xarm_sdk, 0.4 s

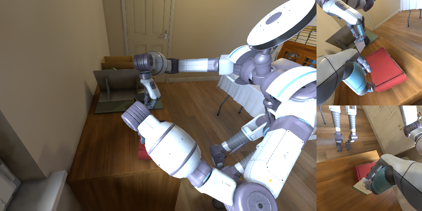R 696 -91 226, 29 -24 -93, -59 72 -37, 0, tips 22 48 152, 30 64 154, 6 65 154. L 736 108 166, 0 0 -100, 2 100 0, 37, tips 21 -29 153, 30 -87 155, 6 -87 154. Base. Camera 752 654 726, -13 -82 -56, -99 13 4
right.set_servo_cartesian([695.7, -91.3, 225.7, -158.3, 4.0, -138.8])
right.set_gripper_position(0)
right.move_thumb(21.8, 48.3, 152.4)
right.move_index(30.4, 63.6, 153.9)
right.move_middle(6.2, 64.6, 153.9)
left.set_servo_cartesian([735.7, 108.3, 165.8, 179.9, 0.2, 178.8])
left.set_gripper_position(263)
left.move_thumb(21.5, -29.4, 153.0)
left.move_index(29.7, -86.5, 154.5)
left.move_middle(6.0, -86.7, 154.5)
base.move(0.0, 0.0, 0.0)

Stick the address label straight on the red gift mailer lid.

right.set_servo_cartesian([674.6, -33.3, 218.0, -153.0, 4.2, -114.7])
right.move_thumb(24.6, 64.1, 146.6)
right.move_index(29.6, 54.6, 150.2)
right.move_middle(6.6, 60.1, 151.4)
left.set_servo_cartesian([735.6, 108.4, 165.8, 179.9, 0.3, 178.8])
left.set_gripper_position(262)
left.move_thumb(21.6, -29.4, 153.0)
left.move_index(29.7, -86.6, 154.5)
left.move_middle(6.0, -86.0, 154.5)
base.move(0.1, 0.0, 0.0)
